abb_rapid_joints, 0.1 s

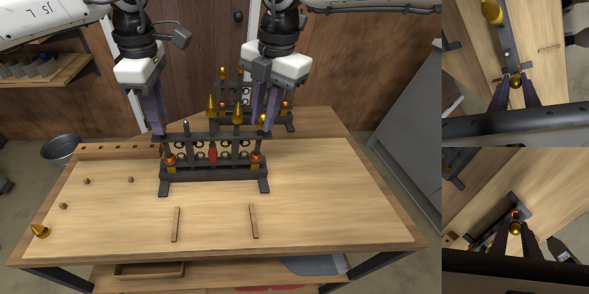R joints 118 21 -117 78 -61 81 99, 526 -123 222, 1 0 -100, -77 -64 0, 26. L joints 102 24 -91 77 -80 96 -43, 528 118 223, 0 -1 -100, -99 12 0, 26. Torso joints 360. Base. Head -3 46. Camera 150 -4 530, 70 -4 -72, -5 -100 0
T_ROB_R: MoveAbsJ [118.5,20.7,-117.3,78.1,-60.7,80.9,99.2], vmax, fine, tool0;
T_ROB_R: g_MoveTo 25.7;
T_ROB_L: MoveAbsJ [102.2,23.7,-91.3,76.9,-79.8,95.7,-43.3], vmax, fine, tool0;
T_ROB_L: g_MoveTo 25.6;
Set_torso [359.9];
Set_base [0.0,0.0,0.0];
Set_head [-3.0,45.9];

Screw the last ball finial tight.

T_ROB_R: MoveAbsJ [119.6,19.7,-119.4,77.7,-59.1,80.2,116.5], vmax, fine, tool0;
T_ROB_R: g_MoveTo 15.8;
T_ROB_L: MoveAbsJ [101.6,23.8,-90.2,76.9,-80.4,96.4,-59.8], vmax, fine, tool0;
T_ROB_L: g_MoveTo 15.8;
Set_base [-0.2,0.0,0.0];
Set_head [-2.9,45.9];
